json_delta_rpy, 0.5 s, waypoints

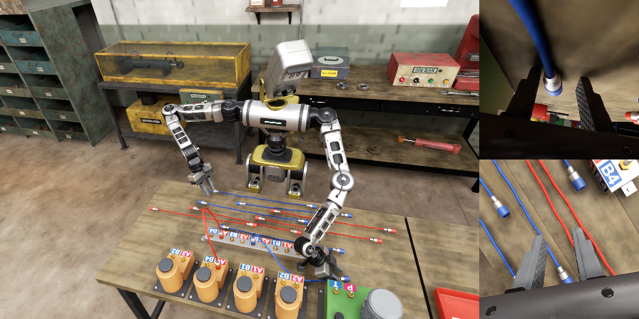R 347 -246 960, 12 37 -92, 95 -31 0, 29. L 529 355 817, -5 70 -72, -100 -6 1, 40. Base. Camera 1146 199 1838, -74 -27 -62, -29 95 -6

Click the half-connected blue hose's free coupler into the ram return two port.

{"right": {"position": {"x": 0.0, "y": 0.1, "z": -0.2}}, "left": {"position": {"x": 0.1, "y": -0.3, "z": -0.2}, "rotation": {"roll": -0.1, "pitch": -0.1, "yaw": 0.0}, "grip": 0.00}, "base": {"forward": 0.0, "left": 0.2, "turn_left": 0.0}}
